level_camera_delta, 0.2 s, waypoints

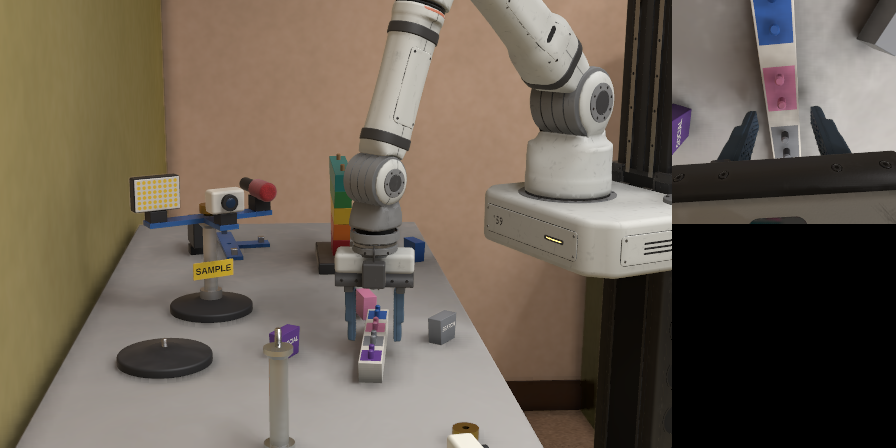R 56 494 1454, 1 100 1, 100 0 -8, 54. Base. Camera 533, 0 22 97, 100 0 0

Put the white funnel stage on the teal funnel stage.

R500513500499500501460 B500500500
